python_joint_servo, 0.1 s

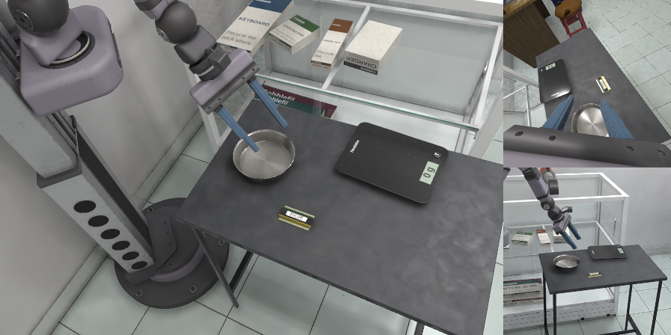R joints 42 23 131 25 -8 15, 395 -321 176, 37 -41 -83, -93 -20 -31, 64. Torso joints 807. Camera 257 -838 787, 10 59 -80, 93 -34 -13
arm.servo_j([0.729, 0.409, 2.280, 0.442, -0.143, 0.255])
arm.gripper.move(0.064)
torso.move(0.807)

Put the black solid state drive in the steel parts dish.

arm.servo_j([0.747, 0.494, 2.264, 0.315, -0.255, 0.225])
arm.gripper.move(0.059)
